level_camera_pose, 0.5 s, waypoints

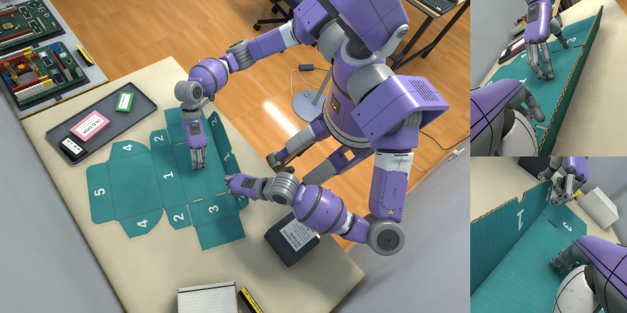R -38 945 544, -9 99 -6, 32 -3 -95, 96, tips 15 -13 122, 21 106 124, 4 107 125, -13 107 122. L 112 925 388, -5 100 3, 90 6 -43, 29, tips 16 -16 107, 16 -77 107, 6 -44 74, -10 -40 66. Base. Camera 960, 9 87 49, 99 -10 0
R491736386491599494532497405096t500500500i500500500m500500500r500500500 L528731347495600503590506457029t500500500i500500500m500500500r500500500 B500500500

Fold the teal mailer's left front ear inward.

R491741387493600494533497405089t504504501m501497502 L520728345492599508574511434030m500501501r499500500
